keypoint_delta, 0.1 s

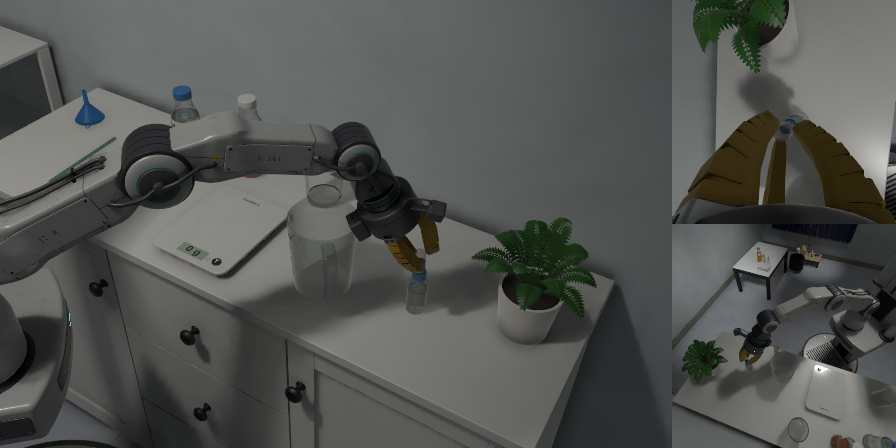R 146 771 874, 47 88 11, -23 24 -94, 21. Camera 893, 1 63 78, 100 -2 0

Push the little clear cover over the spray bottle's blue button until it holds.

R500505500499500496501498505
